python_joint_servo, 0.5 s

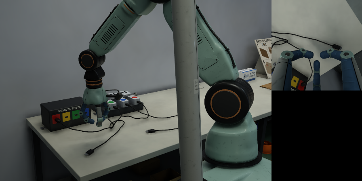R joints -27 22 109 -11 42 -69, 399 196 82, 2 -6 -100, -24 97 -6, 21, tips 0 -18 133, 16 9 132, -16 9 132. Torso joints 258. Base. Camera -528 681 525, 78 -56 -29, -58 -82 1
arm.servo_j([-0.476, 0.383, 1.905, -0.194, 0.739, -1.198])
arm.gripper.move(0.021)
arm.move_thumb(0.000, -0.018, 0.133)
arm.move_index(0.016, 0.009, 0.132)
arm.move_middle(-0.016, 0.009, 0.132)
torso.move(0.258)
base.move(0.000, 0.000, 0.000)

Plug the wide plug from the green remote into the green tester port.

arm.servo_j([-0.596, 0.472, 1.964, -0.261, 0.600, -1.213])
arm.move_thumb(0.000, -0.018, 0.132)
arm.move_index(0.017, 0.010, 0.132)
